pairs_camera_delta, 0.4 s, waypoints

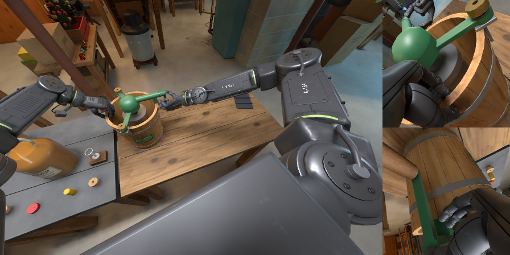R -132 -142 605, -75 -55 36, -49 84 25, 38, tips 16 11 105, 20 61 105, 5 61 105, -8 34 55, -18 32 50. L -383 -50 591, 0 56 83, -93 30 -20, 6, tips 13 -28 104, 18 -47 105, 4 -48 105, -10 -51 102, -23 -52 91. Base. Camera 692, 0 -56 -83

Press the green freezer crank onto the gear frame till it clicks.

R: position x=-10 y=+2 z=-3 rotation rx=+0.1 ry=+0.0 rz=-0.6 grip=-13 thumb thumb_x=-9 thumb_y=+15 thumb_z=-2 index index_x=+0 index_y=-1 index_z=+0 middle middle_x=+0 middle_y=+0 middle_z=+0 ring ring_x=+0 ring_y=+0 ring_z=+0 little little_x=+0 little_y=+0 little_z=+0 | L: position x=-1 y=+0 z=+0 rotation rx=+0.1 ry=-0.1 rz=-0.2 grip=-6 thumb thumb_x=+3 thumb_y=-34 thumb_z=-20 index index_x=-1 index_y=+18 index_z=-9 middle middle_x=+0 middle_y=+10 middle_z=-5 ring ring_x=+0 ring_y=+4 ring_z=-2 little little_x=+0 little_y=+4 little_z=-1 | base forward=+0 left=+0 turn_left=+0.0
